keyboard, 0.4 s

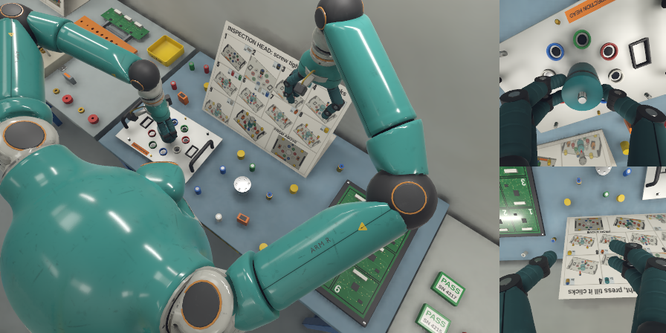R 148 577 431, 0 100 0, -81 0 59, 66, tips 0 -42 146, 12 41 147, -12 41 146. L -239 828 521, 0 100 0, -50 0 87, 39, tips 0 29 145, 12 -28 147, -12 -27 146. Base. Camera 897, 2 90 43, 100 -2 0

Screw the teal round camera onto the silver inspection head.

R> x1 L> d1 f5 e39 x16 thumb 0 -6 -3 index 0 6 -2 middle 0 6 -3
